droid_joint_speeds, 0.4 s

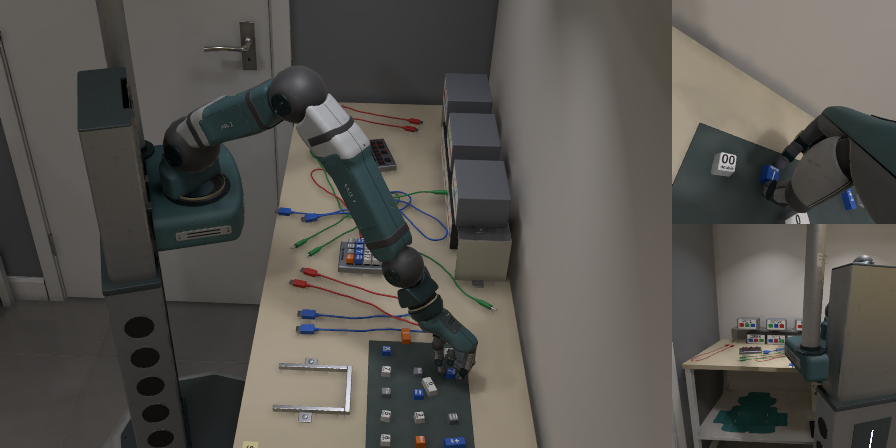R joints 50 48 98 -3 -8, 468 -468 17, -6 -7 -100, 73 -68 1, 9, tips 14 30 124, 15 63 126, 7 44 69. Torso joints 665. Base. Camera -10 -1475 1184, 19 78 -60, 97 -24 0

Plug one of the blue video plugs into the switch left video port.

[0.05, -0.01, 0.08, -0.11, 0.86, 0.89, 0.000, 0.000, 0.000, 0.002, 0.002, -0.001, 0.000, 0.000, 0.000, 0.000, 0.000, 0.000, 0.000]
